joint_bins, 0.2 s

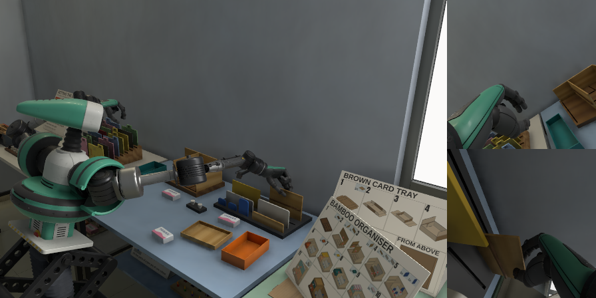R joints -59 137 59 56 53 -50 20, 757 -510 879, 4 -72 -70, 100 2 5, 20, tips 15 30 125, 24 64 126, 6 65 125, -10 40 66, -22 39 59. L joints 121 86 -64 135 69 -75 51, 496 269 1097, 49 0 -87, -87 0 -49, 19, tips 15 -30 125, 23 -63 126, 7 -64 125, -10 -41 65, -22 -39 60. Torso joints 130. Base. Camera -561 -1324 1605, 71 62 -33, 67 -75 1

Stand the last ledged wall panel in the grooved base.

127 128 128 128 128 128 129 52 128 128 128 128 128 128 128 128 128 128 128 128 128 128 128 128 128 128 128 128 128 128 50 128 128 128 128 128 128 128 128 128 128 128 128 128 128 128 128 128 128 128
